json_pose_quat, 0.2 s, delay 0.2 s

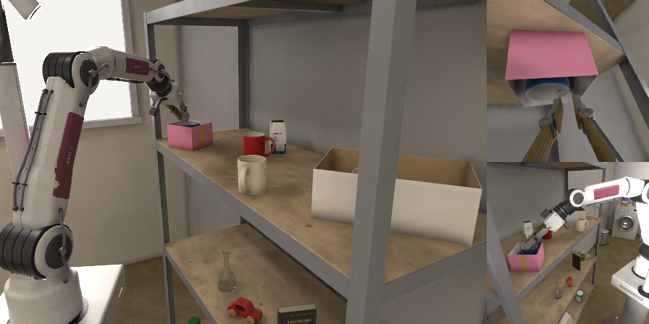R 302 672 1220, 29 71 -64, -93 37 0, 19. Camera 398 -757 1460, 9 95 -29, 100 -10 -1
{"arm": {"position": [0.302, 0.672, 1.220], "rotation": [0.352, -0.508, 0.749, 0.238], "gripper": 0.019}}

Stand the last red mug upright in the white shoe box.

{"arm": {"position": [0.348, 0.621, 1.274], "rotation": [0.364, -0.502, 0.746, 0.244], "gripper": 0.037}}
